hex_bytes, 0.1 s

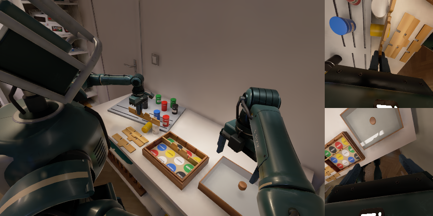R 225 383 313, 0 100 0, 48 0 -88, 110. L -128 539 809, -1 100 0, -59 0 -81, 6. Base. Camera 1500, 1 53 85, 100 -2 0

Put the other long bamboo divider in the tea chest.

8008008008008008000009228667E78037FB833FFF800800800
